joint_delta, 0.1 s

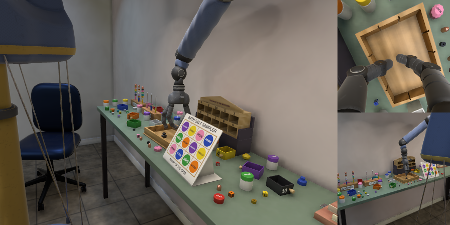R joints 85 62 -124 113 -63 -17 9, 524 -467 75, -10 -10 -99, -64 77 -2, 28, tips 0 -13 174, 15 14 175, -15 61 178. Torso joints 919. Base. Camera -453 -1041 442, 81 53 -26, 55 -83 4

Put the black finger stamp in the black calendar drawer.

R502498502509494498511514t500486503i500511503m500488500 B500500500
